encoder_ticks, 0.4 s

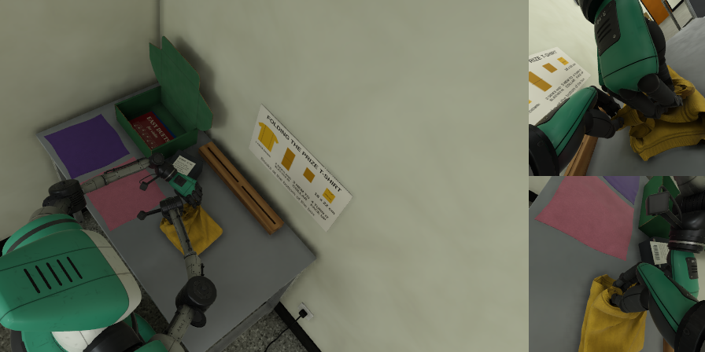R joints 70 -16 -87 55 58 -63 2, 432 235 70, 3 -29 -96, 35 90 -26, 0, tips 14 44 123, 22 56 126, 4 56 126, -13 49 122, -28 51 109. L joints 34 44 -30 68 115 -65 -92, 538 244 74, 23 -39 -89, -22 87 -44, 1, tips 17 -43 122, 22 -60 126, 4 -58 126, -12 -53 122, -27 -54 109. Torso joints 313. Base. Camera 7 -356 1534, 48 30 -82, 74 -64 19
2844,1861,1054,2676,2706,1330,2072,0,14,44,123,22,56,126,4,56,126,-13,49,122,-28,51,109,2434,2554,1702,2819,3357,1305,1003,1,17,-43,122,22,-60,126,4,-58,126,-12,-53,122,-27,-54,109,313,0,0,2048

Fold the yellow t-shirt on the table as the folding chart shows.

2821,1846,1023,2671,2643,1388,2112,0,16,55,119,21,46,122,4,51,124,-13,50,122,-28,51,109,2412,2564,1707,2820,3340,1326,964,0,17,-53,119,21,-49,122,4,-52,123,-12,-52,121,-27,-54,109,313,0,0,2048
